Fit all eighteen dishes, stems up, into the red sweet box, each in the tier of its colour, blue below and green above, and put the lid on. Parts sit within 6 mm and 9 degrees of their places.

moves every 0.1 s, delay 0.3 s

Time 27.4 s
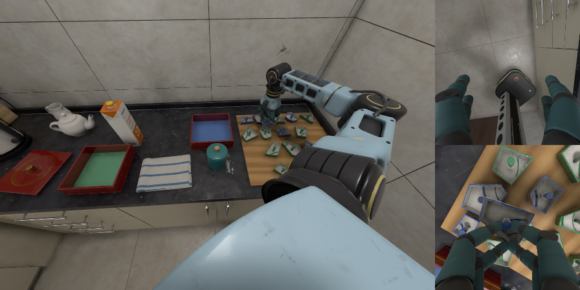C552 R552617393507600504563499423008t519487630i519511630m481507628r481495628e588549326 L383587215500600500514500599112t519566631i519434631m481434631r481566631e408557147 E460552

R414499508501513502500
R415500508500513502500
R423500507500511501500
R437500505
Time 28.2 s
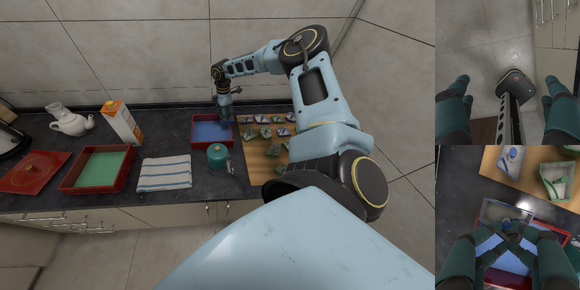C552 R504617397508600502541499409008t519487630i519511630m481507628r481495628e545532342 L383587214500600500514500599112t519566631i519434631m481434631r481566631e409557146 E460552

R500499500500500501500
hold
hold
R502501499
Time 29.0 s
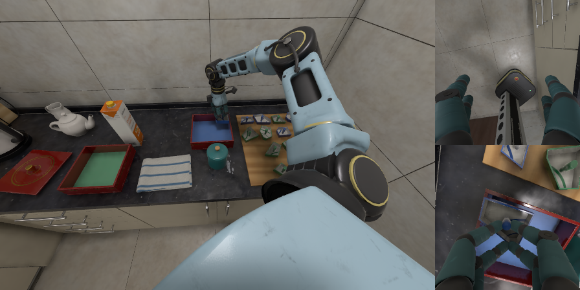C552 R501618398507600503540500409008t519487630i519511630m481507628r481495628e544532343 L383587215500600500514500599112t519566631i519434631m481434631r481566631e408557146 E460552

R501527499e471498499
R502521499e472496498
R503514500501501501500e478496497
R503507500
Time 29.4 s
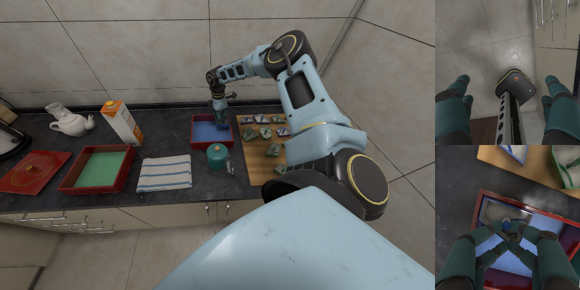C552 R502626397507600502540499408008t519487630i519511630m481507628r481495628e538534343 L383588215500600500514500599112t519566631i519434631m481434631r481566631e408557146 E460552

Rt500509497i499484493
R502500499501500500500
hold
hold
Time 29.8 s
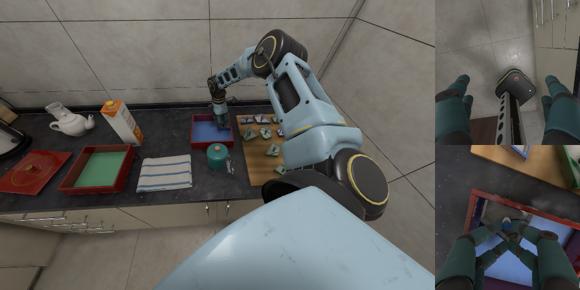C552 R503630398506600503539500408008t519486630i519511630m481507628r481495628e533532342 L383587214500600500514500599112t519566631i519434631m481434631r481566631e409557146 E460552

hold
hold
hold
hold
hold
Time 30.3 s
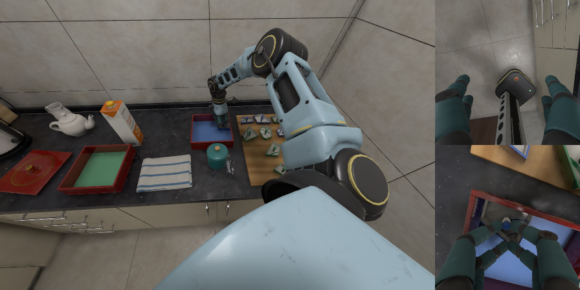C552 R503630398506600503539501408008t519486630i519511630m481507628r481495628e533532342 L383587215500600500514500599112t519566631i519434631m481434631r481566631e408557146 E460552

hold
R501498500 L501501499
Re500503500 L501505499e499502500
Re502505499 L501510499e499508500
R501499499e503507498 L501515499e499514501
R501499499e503508498 L501516500e498516501
R501500499e502508498 L501515500e499515502
L501510499e499511501
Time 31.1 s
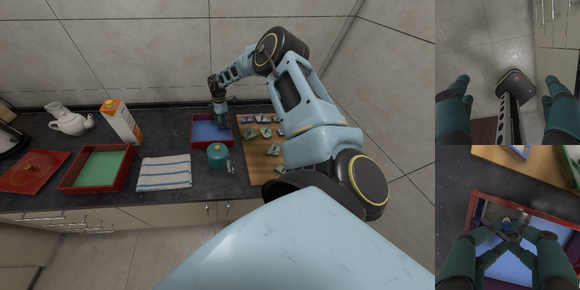C552 R503628398506600503539501408008t519486630i519511630m481507628r481495628e533530342 L383588214500600500514500599112t519566631i519434631m481434631r481566631e409556146 E460552

hold
L501501499
hold
hold
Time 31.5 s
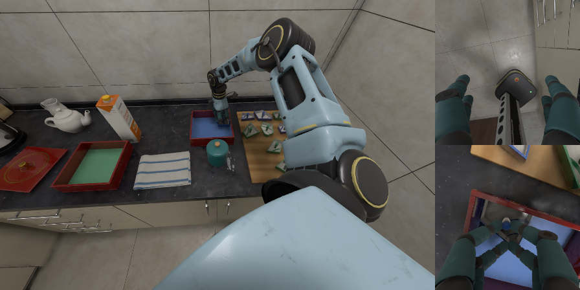C552 R503623398506600503539501408008t519486630i519511630m481507628r481495628e535527341 L383587214500600500514500599112t519566631i519434631m481434631r481566631e409556146 E460552

R501501500
R501502501500499500500
R501503501e502507503
R501503501e504508503
hold
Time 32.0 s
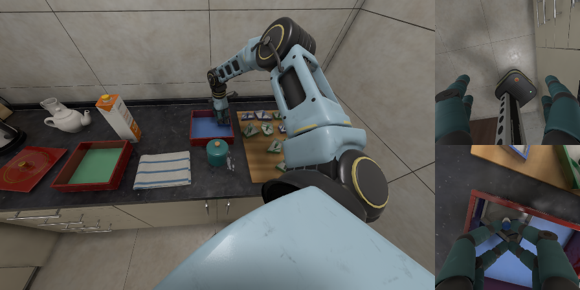C552 R503623398506600503539501408008t519486630i519511630m481507628r481495628e535528341 L383587215500600500514500599112t519566631i519434631m481434631r481566631e409556146 E460552

hold
Ri499485493
Ri499485493
Ri499485493
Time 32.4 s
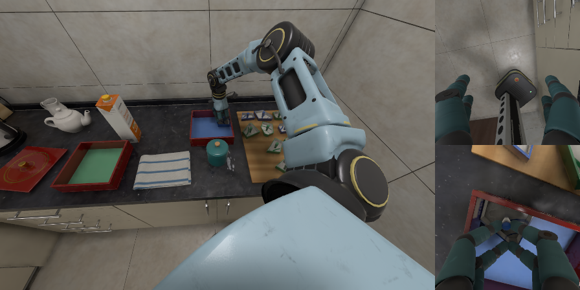C552 R503624398506600503540501408008t519486630i519511630m481507628r481495628e536530342 L383587215500600500514500599112t519566631i519434631m481434631r481566631e409556146 E460552

Ri499485493
Rt500505498i499492497m500496498r500504498
Rt500501500i500501500m500499500r500499500
Rt500498500i500502500m500502500r500498500
Rt500498500i500502500m500502500r500498500
Rm500502500
hold
R501492499
R502478499e512493499
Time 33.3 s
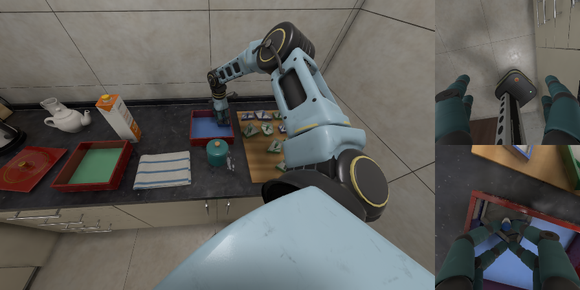C552 R503624398506600503540500408013t519484630i519513631m481509628r481492628e536530342 L383587215500600500514500599112t519566631i519434631m481434631r481566631e409556146 E460552

R517469495500498500500e533488497
R541471488500493501500e555483492
R564481481499487501500i500503500m500504501r500494501e572485485
R578491475499482502500m500505502r500493502
R583497472498478502500i500503500m500506502r500493502
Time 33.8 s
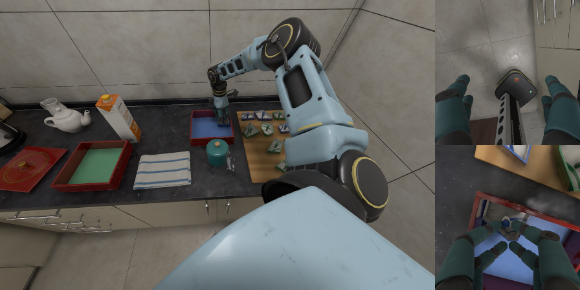C552 R505618398506600503541501409013t519483630i519513631m481510628r481492628e545526341 L383588214500600500514500599112t519566631i519434631m481434631r481566631e409556146 E460552

R584501471498476502500t500500501r500495502e581510465
R583503471497475501500m500503501e568508462
R581504470497475501500e550497461
R582504471496475501500e534485462
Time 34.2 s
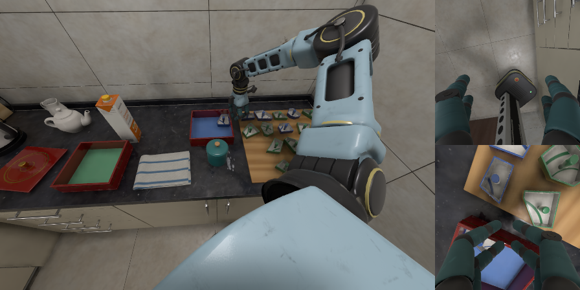C552 R530614390503600504558501419016t519483630i519516631m481515630r481486630e573525332 L383587215500600500514500599112t519566631i519434631m481434631r481566631e408556146 E460552

R584503471497475501500
R587501472497475501500r500499500
R589501473497475500500
R589500473497476500500
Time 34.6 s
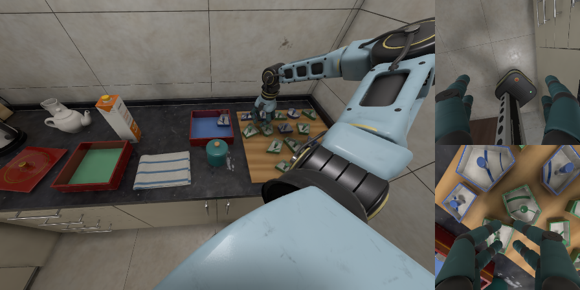C552 R557615381500600502579501438017t519483631i519517631m481516631r481484631e587522319 L383588215500600500514500599112t519566631i519434631m481434631r481566631e408556146 E460552

R589501474497476500500
R589500474497476500500
R589500475497475500500
R589500475497476499500
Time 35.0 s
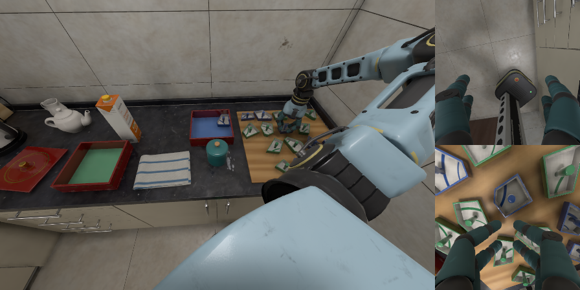C552 R585616373498600498593501463017t519483631i519517631m481516631r481483631e593519309 L383588215500600500514500599112t519566631i519434631m481434631r481566631e408556147 E460552

R588500475498477499500
R579501477498481499500
R565501481499487499500
R545501487499493498500
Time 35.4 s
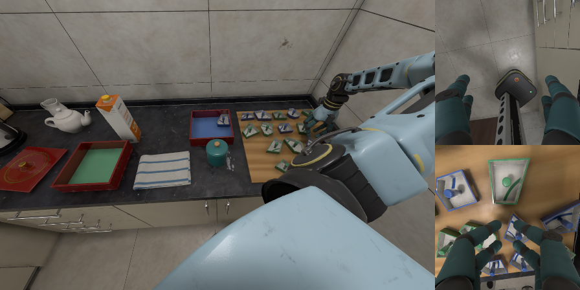C552 R613616365498600495599501490017t519483631i519517631m481516631r481483631e598523304 L383587215500600500514500599112t519566631i519434631m481434631r481566631e408556147 E460552

R525500493500497498500
R511499496
hold
hold
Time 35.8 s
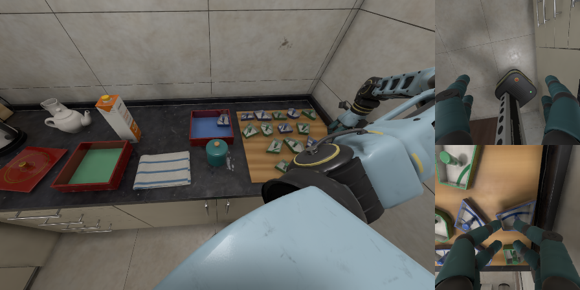C552 R633617359499600493600501505017t519483631i519517631m481516631r481483631e600528304 L383587215500600500514500599112t519566631i519434631m481434631r481566631e408556147 E460552

hold
hold
R500499500e504505495
Re508511490
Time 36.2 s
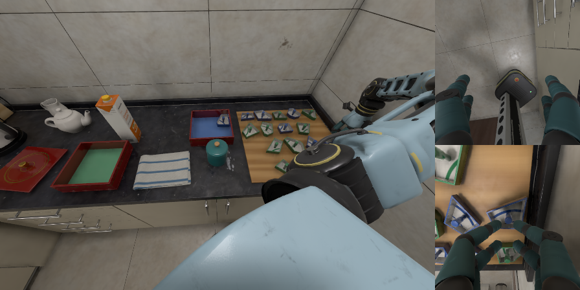C552 R635617358501600493600500505017t519483631i519517631m481516631r481483631e600528304 L383587215500600500514500599112t519566631i519434631m481434631r481566631e408556147 E460552

Re512518485
Re512520484
R501499500e511523483
Re510525485
R500499500e509527486
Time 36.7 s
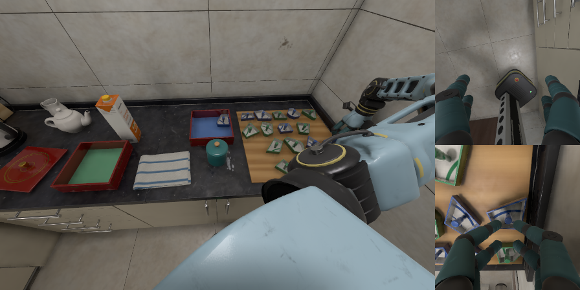C552 R635617358501600493600500505017t519483631i519517631m481516631r481483631e603532300 L383587215500600500514500599112t519566631i519434631m481434631r481566631e408556147 E460552

Re507526487
R500499499e506528488
Re504521493
hold
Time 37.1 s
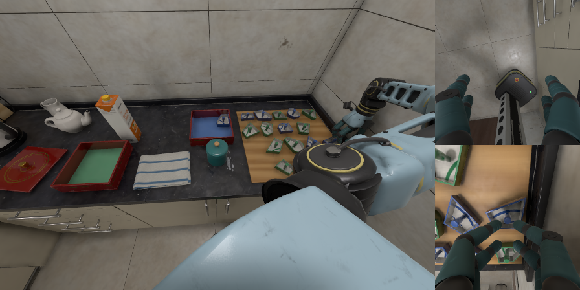C552 R635617359500600493600500505017t519483631i519517631m481516631r481483631e606540295 L383587215500600500514500599112t519566631i519434631m481434631r481566631e408556147 E460552

hold
hold
hold
R500506499t500497499i500503500m500503500r500498500
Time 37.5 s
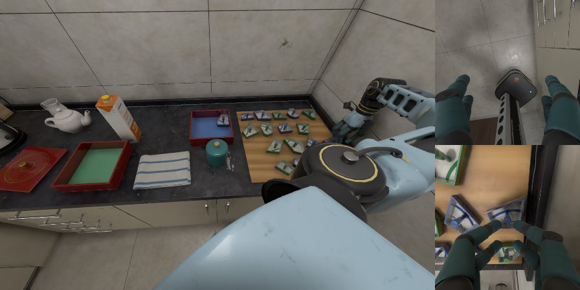C552 R635617358500600493600500505017t519483631i519517631m481516631r481483631e607546293 L383588215500600500514500599112t519566631i519434631m481434631r481566631e408556147 E460552

R500513498
R500517498t500498500r500498500
R500516498
R500511498
hold
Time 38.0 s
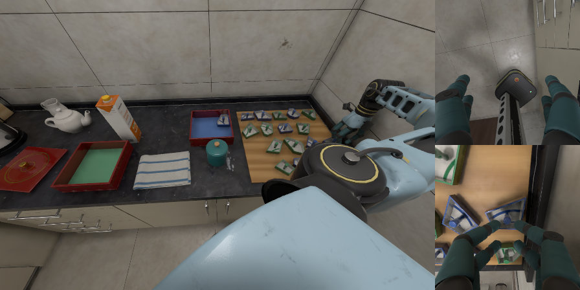C552 R635620358500600493600500505022t519481631i519519631m481519631r481481631e607547294 L383588215500600500514500599112t519566631i519434631m481434631r481566631e408556147 E460552

hold
hold
hold
hold
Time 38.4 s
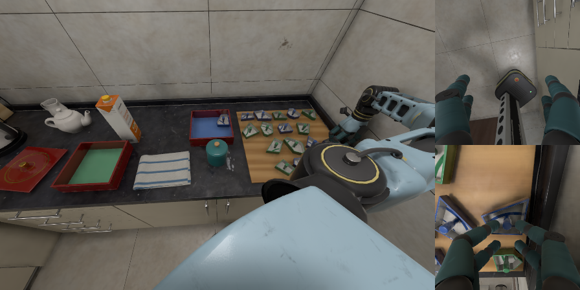C552 R635624358500600493600500505022t519481631i519520631m481519631r481481631e607547294 L383588215500600500514500599112t519566631i519434631m481434631r481566631e408556147 E460552

hold
R499500500
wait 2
R499499500t500505500i500496500m500495500r500505500
hold
Rt500505500i500496500
Rt500504500i500496500m500496500r500504500
Ri500496500
Rt500504498i500496498m500495498r500505498
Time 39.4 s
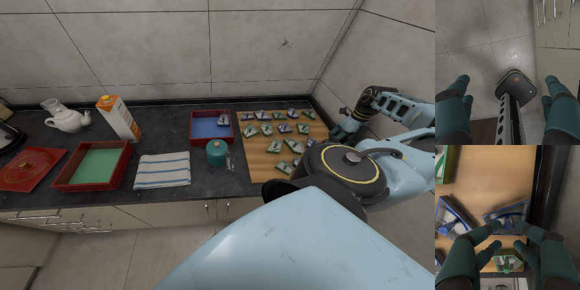C552 R634624358500600493600500505015t519485631i519517631m481516631r481484631e607547294 L383588215500600500514500599112t519566631i519434631m481434631r481566631e408556147 E460552

Rt500507497i500490496m500490496r500510496
Rt500509496i500487495m500488495r500512495
R500492499t500508497m500491496r500509496
R499479499
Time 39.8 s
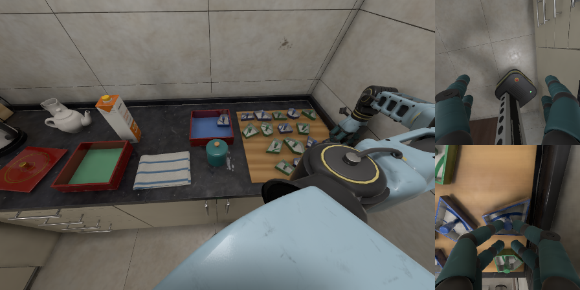C552 R634624358500600493600500505010t519488631i519514631m481511630r481489630e607547294 L383588215500600500514500599112t519566631i519434631m481434631r481566631e408556147 E460552

R489468502i500489496m500495498r500505498e502493493
R471464508500501500500m500496498r500504498
R450469514500502500500t500506498i500490496m500496499r500504499
R435481518500504500500m500497499r500503499
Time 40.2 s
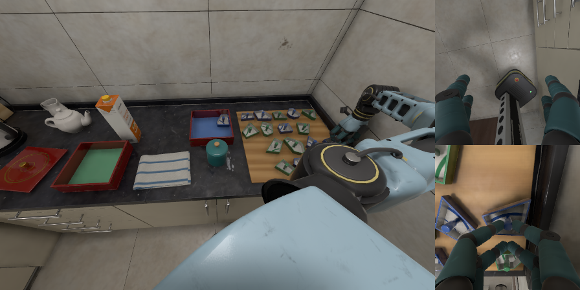C552 R634620358500600493600500505009t519489630i519514630m481506628r481494628e607546292 L383588215500600500514500599112t519566631i519434631m481434631r481566631e408556146 E460552

R426491520500505500500i500491497
R422497522500505500500t500505498m500497499r500503499e495500519
R421499522500505501500i500492497m500498499r500502499e494504522
R421499522500506501500m500499499r500501499e491506529
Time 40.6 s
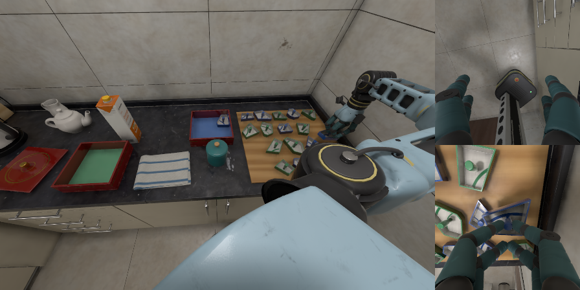C552 R619611363501600493600499502009t519488631i519514630m481507629r481494629e607543293 L383588215500600500514500599112t519566631i519434631m481434631r481566631e408556147 E460552

R421499522500506501500t500504499i500493498e488505534
R421499522500506501500m500499500r500501500e485507537
R421499522500506501500e482509539
R422499521500505501500i500492497
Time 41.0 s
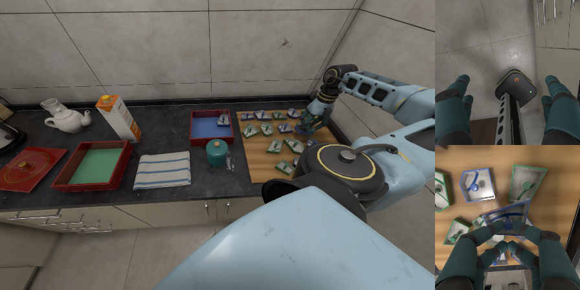C552 R593611370501600493600499496009t519488631i519514631m481507629r481493629e604544301 L383588215500600500514500599112t519566631i519434631m481434631r481566631e408556147 E460552

R422498521500505500500i500494498m500499500r500501500
R422498522500505500500t500503499i500495498m500501500r500499500
R422498522501506500500i500496498
R422499521501506501500t500502499m500502500r500498500
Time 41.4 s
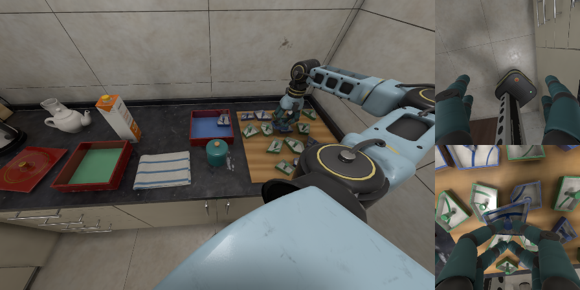C552 R567610378500600493599499490009t519488631i519514631m481507629r481493629e597547315 L383587215500600500514500599112t519566631i519434631m481434631r481566631e408556146 E460552

R422499521501506501500i500497499m500502501r500498501
R423499521501506501500i500495498m500501500r500499500
R423499521501505501500t500505498i500493497m500497499r500503499
R422499521501505501500i500491497m500496498r500504498e436507533
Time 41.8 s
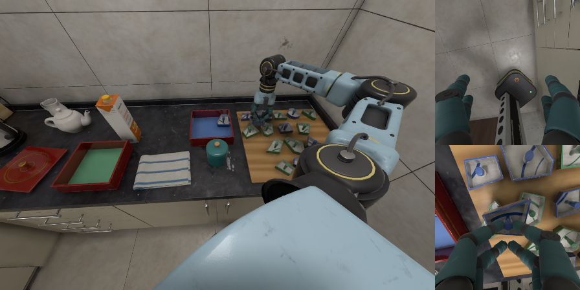C552 R541610385500600493599499483010t519488631i519514631m481509629r481491629e584551329 L383588215500600500514500599112t519566631i519434631m481434631r481566631e408556146 E460552

R423499521500505500500t500506498i500491497m500495498r500505498e430504528
R423499521501505500500
R431499519501504500500
R444499515
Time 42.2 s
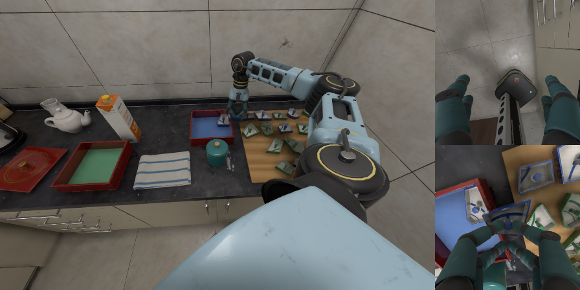C552 R515610393499600492597500477009t519488631i519514630m481507629r481493629e564554341 L383588215500600500514500599112t519566631i519434631m481434631r481566631e408556146 E460552

R463499511t500505498i500492497m500498499r500502499
R482499506m500499500r500501500
Rt500504499
Ri500493498
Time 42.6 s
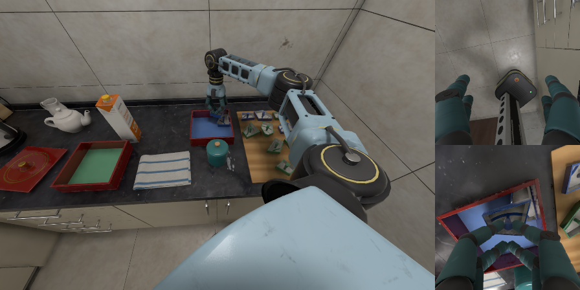C552 R493610399499600492596499473009t519488631i519514631m481507628r481493628e542554345 L383588215500600500514500599112t519566631i519434631m481434631r481566631e409556146 E460552

R501499500
Ri500494498m500499500r500501500
Rt500503499i500495498m500501500r500499500
R503501500500499501500t500502499i500496499m500502501r500498501
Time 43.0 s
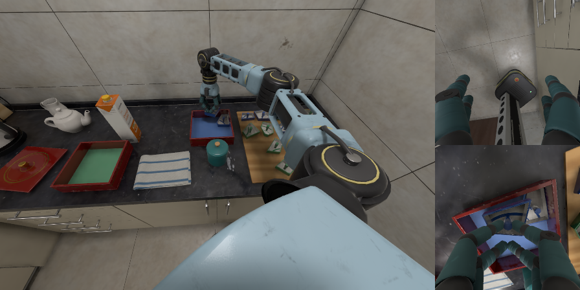C552 R490610400499600493596499473010t519488631i519514631m481507629r481493629e540554345 L383587214500600500514500599112t519566631i519434631m481434631r481566631e409556146 E460552

R504504501500497501500i500497499m500503501r500497501
R505513501
R503521500
R502526499i500495498m500499500r500501500
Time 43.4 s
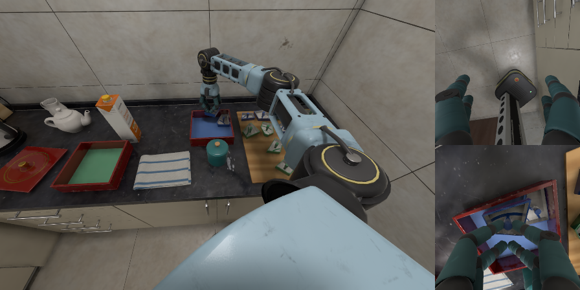C552 R490610400498600493597500474010t519488631i519514631m481509630r481491630e540554345 L383588215500600500514500599112t519566631i519434631m481434631r481566631e409556146 E460552

R501526499t500503499i500494498m500498499r500502499
R502522500t500504499m500497499r500503499
R502517501i500493498
R503511501i500494498
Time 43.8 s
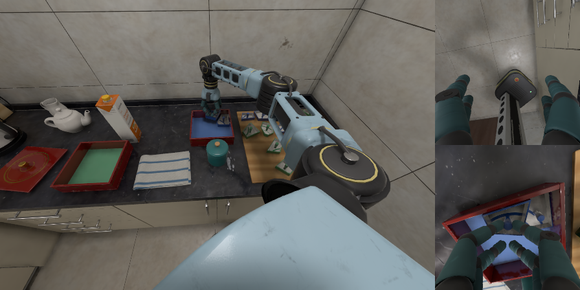C552 R491618400498600493597500476010t519488631i519514631m481509630r481491630e539557344 L383588215500600500514500599112t519566631i519434631m481434631r481566631e409556146 E460552

R502507500m500501500r500500501
Rt500503499i500496498r500499500
R501501499t500502500i500497499m500502501r500498501
Rm500502501
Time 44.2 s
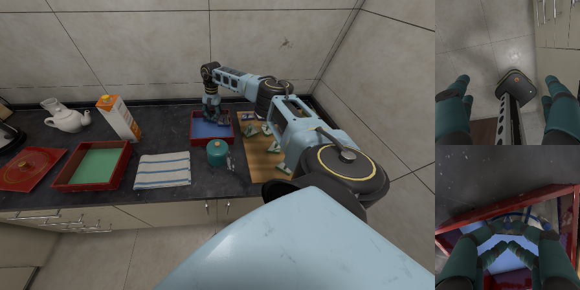C552 R492623401498600493597500476010t519488631i519514631m481508629r481492629e539559344 L383588214500600500514500599112t519566631i519434631m481434631r481566631e409556146 E460552

Rt500502499i500498499m500502501r500498501
Rm500502501r500498501
hold
Rt500501500i500499500
Rt500500501i500500501m500499499r500501499
Rt500498500i500502500m500501499r500499499
R501500500t500496500i500504500m500504500r500496500
hold
Rt500496500i500502500m500504501r500496501
Rt500498500i500499500r500497501
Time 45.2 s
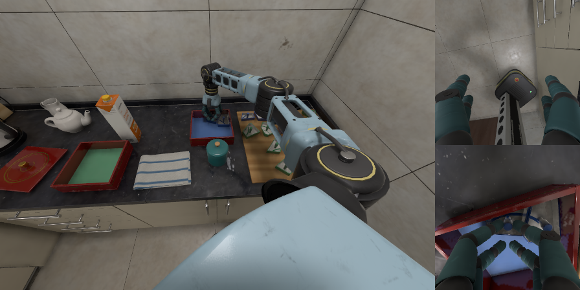C552 R492623401498600493597500476014t519486632i519516631m481511630r481489630e539559344 L383588215500600500514500599112t519566631i519434631m481434631r481566631e409556146 E460552

Rm500503500r500497500
R501493499t500500499m500502500
R501480499
R512472497500505500500r500499500
R531471493500514500500
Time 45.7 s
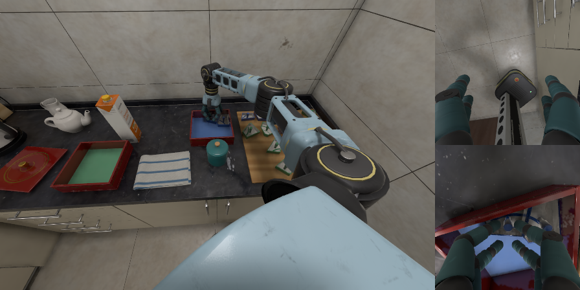C552 R492623401498600493597500476019t519482632i519517631m481516631r481484631e539559344 L383588215500600500514500599112t519566631i519434631m481434631r481566631e409556146 E460552

R552479490501527500500
R564489489501540499500t500501500
R570496488501548499500
R571500489501553498500
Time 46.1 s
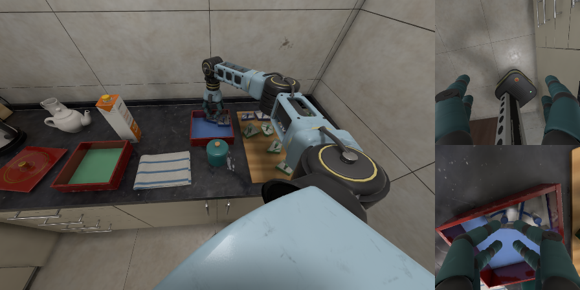C552 R497615400498600494595500467018t519482631i519517631m481516631r481483631e550556344 L383588214500600500514500599112t519566631i519434631m481434631r481566631e409556146 E460552

R572502489500554498500
R573502490500555498500
R574503491500554498500
R575503492500554497500
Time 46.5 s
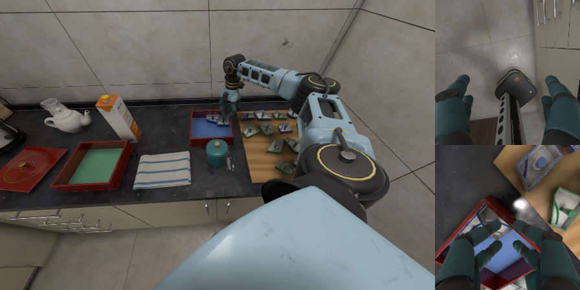C552 R519614397496600498565501424017t519483631i519517631m481516631r481483631e571554337 L383587215500600500514500599112t519566631i519434631m481434631r481566631e408556146 E460552

R576504492499554497500
R577504492499554497500
R577503492499553498500
R578503492499551498500
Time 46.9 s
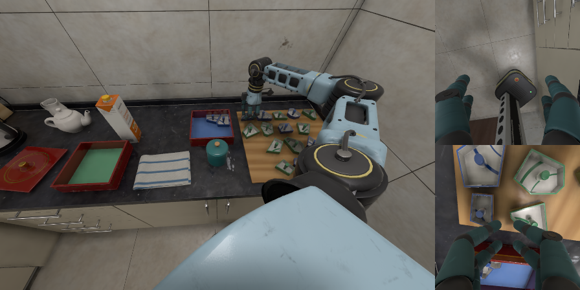C552 R543615394497600500508501400017t519483631i519517631m481516631r481483631e586551328 L383587215500600500514500599112t519566631i519434631m481434631r481566631e408556146 E460552

R570503492499543498500
R556504492499529498500e514497485
R537503493500516499500
R519502496
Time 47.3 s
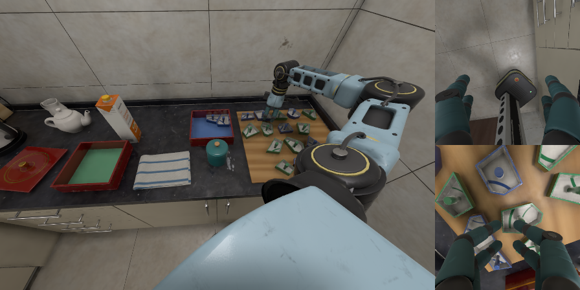C552 R569616392499600500449499414017t519483631i519517631m481516631r481483631e594547319 L383587215500600500514500599112t519566631i519434631m481434631r481566631e408556146 E460552

R508500498
hold
hold
hold
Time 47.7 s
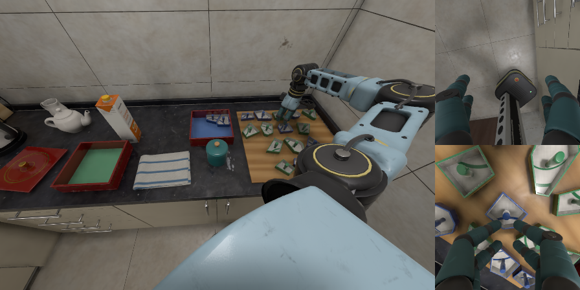C552 R581618390499600500433500425017t519483631i519517631m481516631r481483631e596547317 L383587215500600500514500599112t519566631i519434631m481434631r481566631e408556146 E460552

R500506499t500497500i500503500m500503500r500497500
R501513498
R501517498
R501516498
R501511498
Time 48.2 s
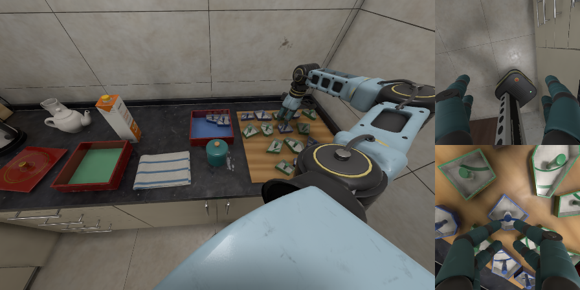C552 R581619390500600500433500426020t519482631i519518631m481518631r481482631e596547317 L383587215500600500514500599112t519566631i519434631m481434631r481566631e408556147 E460552

hold
hold
hold
Rt500504500i500495500m500496500r500504500
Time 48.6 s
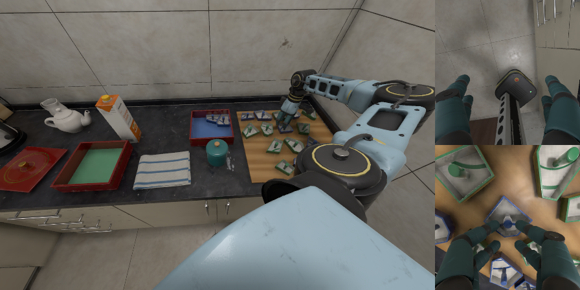C552 R581624389500600500433500425023t519480631i519520631m481519631r481480631e596547317 L383587215500600500514500599112t519566631i519434631m481434631r481566631e408556146 E460552

hold
Rt500504500i500495500r500504500
Rt500504500i500495500m500496500r500504500
Rt500502500i500499500m500498500r500502500
Rt500503499i500495498m500495499r500505499
